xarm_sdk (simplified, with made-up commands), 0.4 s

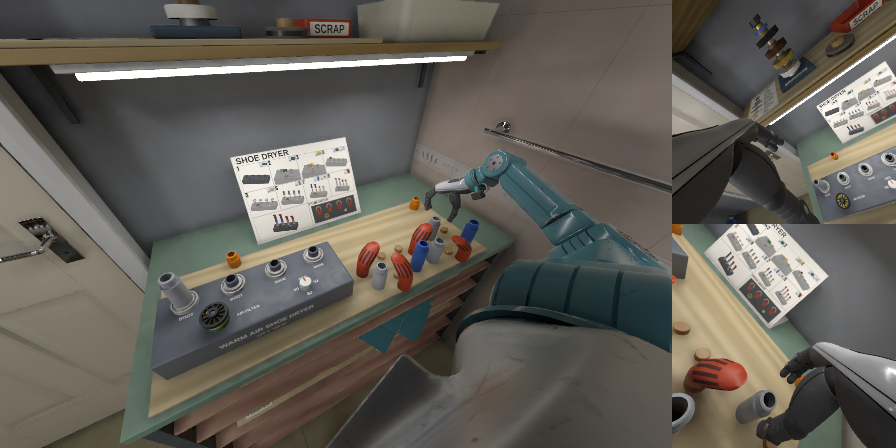R 329 -699 123, 0 0 -100, 100 -9 0, 66, tips 15 6 124, 21 87 126, 4 87 125. L 402 -79 616, 0 0 -100, -100 0 0, 96, tips 15 12 123, 21 -106 124, 4 -106 125. Base. Camera 118 -57 563, 57 -51 -64, -67 -74 0
right.set_servo_cartesian([329.1, -698.7, 122.8, -180.0, -0.1, 84.9])
right.set_gripper_position(582)
right.move_thumb(15.3, 6.2, 124.5)
right.move_index(21.0, 86.8, 125.6)
right.move_middle(4.4, 87.1, 125.3)
left.set_servo_cartesian([402.0, -79.1, 616.0, 180.0, 0.0, -90.0])
left.set_gripper_position(850)
left.move_thumb(15.2, 12.0, 123.1)
left.move_index(21.2, -105.7, 124.2)
left.move_middle(4.1, -106.2, 125.3)
base.move(0.0, 0.0, 0.0)

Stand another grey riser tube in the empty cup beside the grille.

right.set_servo_cartesian([329.4, -698.3, 112.8, -179.9, 0.0, 84.9])
right.set_gripper_position(514)
right.move_thumb(15.3, 11.3, 124.5)
right.move_index(21.0, 82.8, 125.6)
right.move_middle(4.4, 82.1, 125.3)
left.set_servo_cartesian([402.0, -79.0, 616.0, 180.0, 0.0, -90.0])
